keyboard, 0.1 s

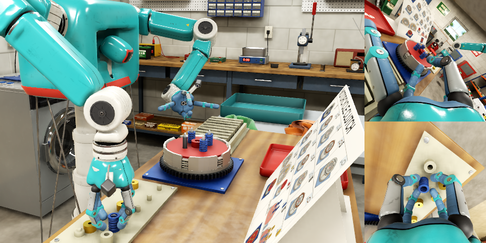R -125 358 576, -1 100 0, -81 -1 59, 32, tips 0 -23 123, 23 0 123, 0 23 123, -23 0 123. L 28 263 1064, 26 -1 -96, 1 -100 1, 12, tips 0 13 123, 96 0 109, 0 -13 123, -93 0 111. Base. Camera 1242, 0 28 96, 100 -2 0

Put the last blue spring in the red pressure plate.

R> x8 thumb 0 2 0 index -3 0 0 middle 0 -3 0 ring 5 0 0 L> x1
